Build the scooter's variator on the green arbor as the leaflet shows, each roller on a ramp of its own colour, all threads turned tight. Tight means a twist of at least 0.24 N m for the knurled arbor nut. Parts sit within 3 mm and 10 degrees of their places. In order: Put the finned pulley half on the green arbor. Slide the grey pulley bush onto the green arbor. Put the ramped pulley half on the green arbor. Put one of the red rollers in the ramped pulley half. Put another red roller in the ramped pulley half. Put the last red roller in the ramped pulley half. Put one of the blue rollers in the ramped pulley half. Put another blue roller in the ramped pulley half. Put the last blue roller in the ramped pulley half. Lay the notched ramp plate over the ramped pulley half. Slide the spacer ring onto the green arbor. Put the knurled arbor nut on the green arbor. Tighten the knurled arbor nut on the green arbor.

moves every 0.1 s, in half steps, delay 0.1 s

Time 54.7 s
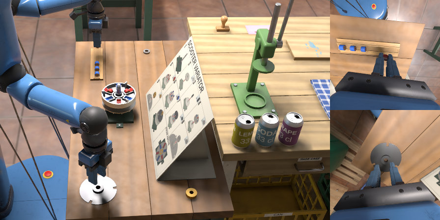C541 R464777484500600500555500583028e397719528 L445777659500600501499499600013e370718631

L524460382498550502500
L526464378498554502500
L528468378498558500500
L528470378498560500500
L530470378498560500500
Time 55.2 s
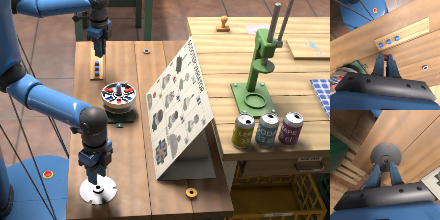C541 R464777484500600500555500583028e397719528 L452766627500600501545499589013e373719637

L530470378498562500500
L532472378498562502500
L534474376498560502500
L536476376498556500500
L540478378498552500500
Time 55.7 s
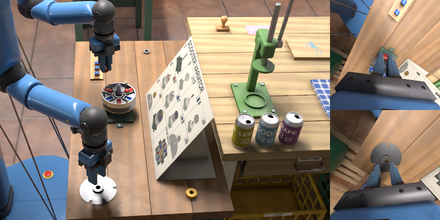C541 R464777484500600500555500583028e397719528 L461758591500600501589500546013e392719631

L544488390498546500500
L548504408498538500500
L542520438498528500500
L532532470498518500500
L520532492500510500500
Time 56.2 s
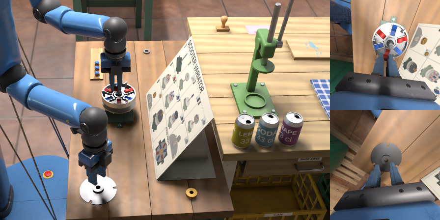C541 R464777484500600500555500583028e397719528 L472759567499600500599500513013e409713616

L512522500500506498500
L504512502
L500506502
hold
hold
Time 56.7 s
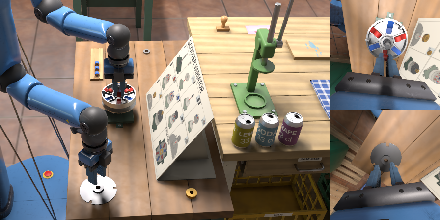C541 R464777484500600500555500583028e397719528 L474763567500600500600500509013e411713615

hold
hold
L498514500
L498528500
L498528502
L500522500
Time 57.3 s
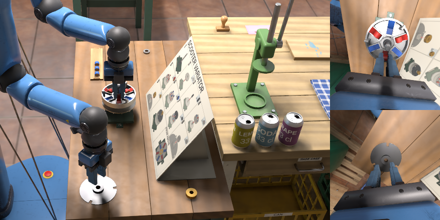C541 R464777484500600500555500583028e397719528 L474767567500600500600500509013e410713615

L500518500
L500514500
hold
hold
hold
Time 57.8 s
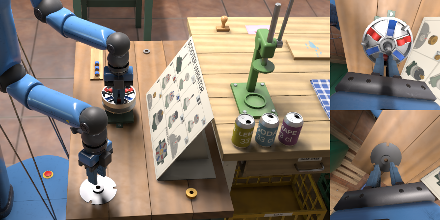C541 R464777484500600500555500583028e397719528 L474771567500600500600500509013e410713615

L500502500500500500510
L500502500500500500506
hold
hold
hold
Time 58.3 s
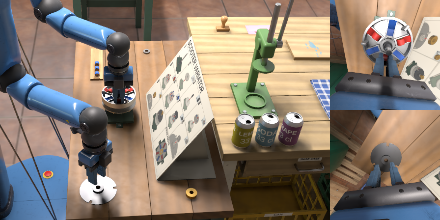C541 R464777484500600500555500583028e397719528 L474771567500600500600500509014e410713615

hold
L500490500
L500468500
L498444506500492500500
L490426522500474500500
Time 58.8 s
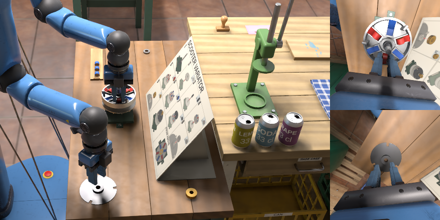C541 R464777484500600500555500583028e397719528 L474770567500600500600500509019e410713615

L480428544500456500500
L466456574500440502500
L456488598500426502500
L452514606500418500500
L452530606500412500500
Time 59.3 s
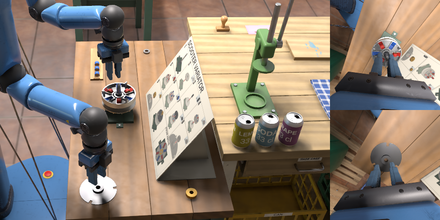C541 R464777484500600500555500583028e397719528 L467754582500600500586500552019e402717624

L454540604500410502500
L454546600502414502500
L454550598502420500500
L458548594502430500500
L464542580500446500500
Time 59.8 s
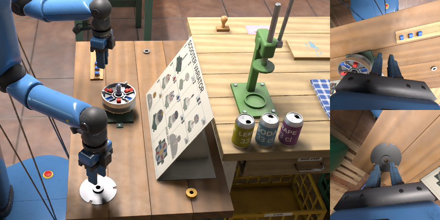C541 R464777484500600500555500583028e397719528 L455765610500600500521500598019e380719637

L472532560500464500500
L482522538502480500500
L492512520502492500500
L496504508
L500500502
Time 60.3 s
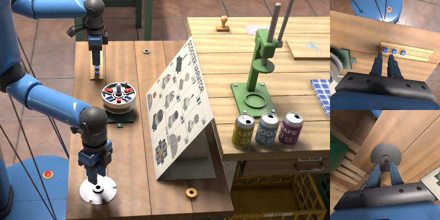C541 R464776484501600500555500583028e397719528 L448773624500600500490500599019e369718638

hold
hold
hold
L500522500500498500504
R500500500 L502544498
L502552498
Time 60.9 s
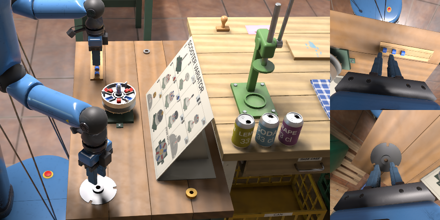C541 R464777484500600500555500583028e397719528 L448775625500600500490500599019e369718638

L502550500
L500538500
L498522500
L498510500
hold
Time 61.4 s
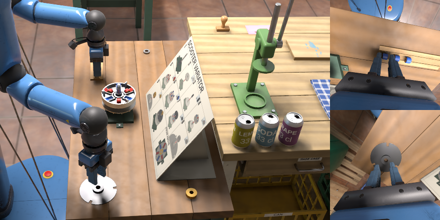C541 R464777484500600500555500583028e397719528 L448786624500600500489500599023e370718638

hold
hold
hold
R500500500500500500520 L500498500500500500477
hold
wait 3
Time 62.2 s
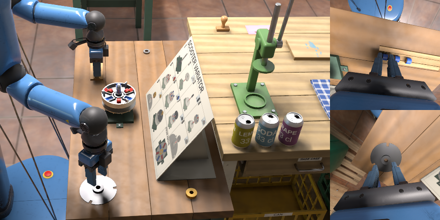C541 R464777484500600500555500583045e397719528 L448787624500600500489500599013e370718638

hold
L502486500
L504462498500502500500
L524442486500508500500
L556430464500514500500
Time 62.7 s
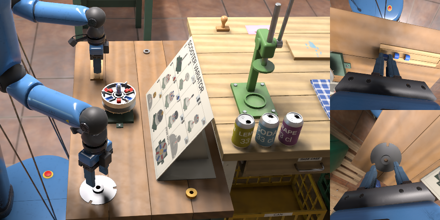C541 R464777484500600500555500583048e397719528 L449781624500600500491500600013e370718638

L582432444500520500500
L596444430500526500500
L596456420500530502500
L592462412500530500500
L584466404500530500500
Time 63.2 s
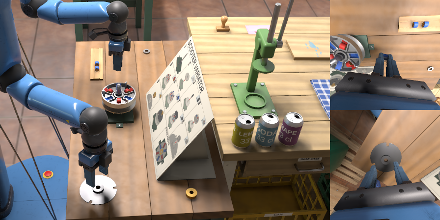C541 R464777484500600500555500583048e397719528 L472766606499600500513500599013e394719632

L574470396498530500500
L552478390498528498500
L524490390498524498500
L498502410498518498500
L476510444500512500500
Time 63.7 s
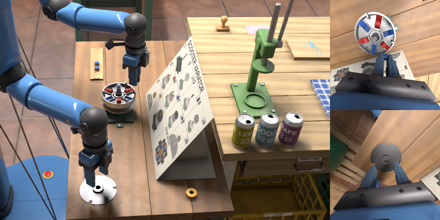C541 R464777484500600500555500583048e397719528 L486761577500600500538500592013e417711618

L470514474
L476512492498502500500
L486506498
hold
L500500500
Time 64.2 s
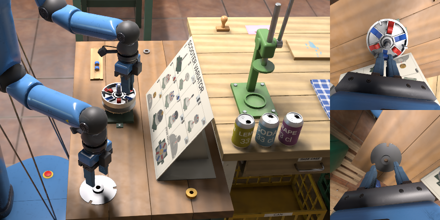C541 R464777484500600500555500583048e397719528 L481763572500600500542500591013e414711615

hold
hold
hold
hold
hold
L500514500
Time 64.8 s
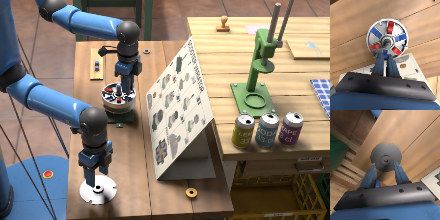C541 R464777484500600500555500583048e397719528 L481763572500600500542500591013e414711615

L498528500
L498530500
L498524500
L500518500
L500514500
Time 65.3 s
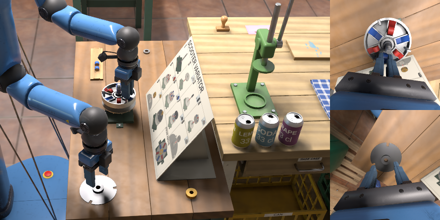C541 R464777484500600500555500583048e397719528 L481769572500600500542500591013e414712616

hold
hold
hold
hold
hold
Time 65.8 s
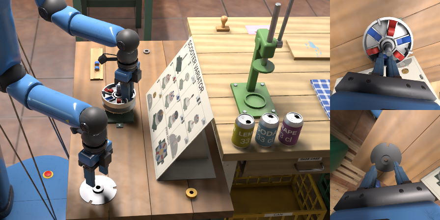C541 R464777484500600500555500583048e397719528 L481771572500600500542500591013e414712616

L500502502500502500510
L500502502500502500506
hold
hold
L500490500
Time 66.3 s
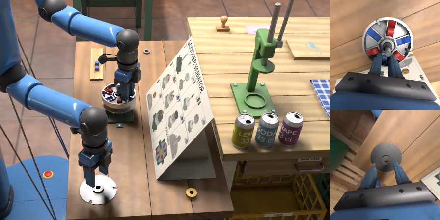C541 R464777484500600500555500583048e397719528 L481771572500600500543500590020e414712616

L500466500500498500500
L496442506500496500500
L486426522500492500500
L474428546500486500500
L456456578502480500500
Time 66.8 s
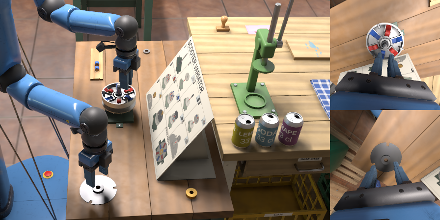C541 R464777484500600500555500583048e397719528 L479758575500600500538500592019e413712617

L444490602502474500500
L438516612500472502500
L438532612500470502500
L438542608502470500500
L440546606502470500500
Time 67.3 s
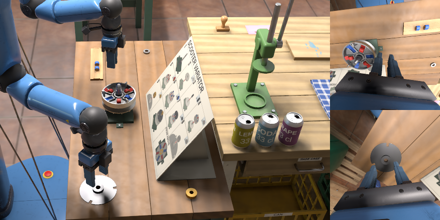C541 R464777484500600500555500583048e397719528 L464759603500600499514501599019e394719631

L442548604500472500500
L444548600500476500500
L454542584502482500500
L464534562502488500500
L478522540502492500500
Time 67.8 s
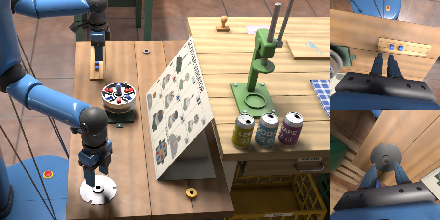C541 R464777484501600500555500583048e397719528 L449771629500600499492501600019e371718637

L488512522
L496506510
hold
hold
hold
hold
